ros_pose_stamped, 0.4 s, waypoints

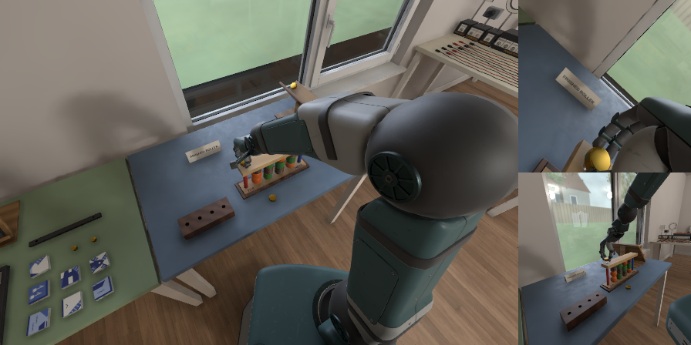R 455 293 965, 0 0 -100, 82 57 0, 22, tips 16 31 123, 24 68 125, 6 67 124. Base. Camera 12 183 1530, 58 8 -81, 13 -99 0
pose: {position: {x: 0.4550, y: 0.2931, z: 0.9646}, orientation: {x: 0.462, y: 0.887, z: 0.000, w: 0.001}}
gripper: {position: 0.0218}
thumb: {thumb_x: 0.0158, thumb_y: 0.0306, thumb_z: 0.1235}
index: {index_x: 0.0239, index_y: 0.0678, index_z: 0.1249}
middle: {middle_x: 0.0056, middle_y: 0.0670, middle_z: 0.1241}
base: {forward: 0.0000, left: 0.0000, turn_left: 0.000}

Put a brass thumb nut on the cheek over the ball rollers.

pose: {position: {x: 0.4546, y: 0.2925, z: 0.9519}, orientation: {x: 0.462, y: 0.887, z: 0.000, w: 0.002}}
gripper: {position: 0.0069}
thumb: {thumb_x: 0.0167, thumb_y: 0.0449, thumb_z: 0.1188}
index: {index_x: 0.0226, index_y: 0.0599, index_z: 0.1229}
middle: {middle_x: 0.0055, middle_y: 0.0606, middle_z: 0.1216}
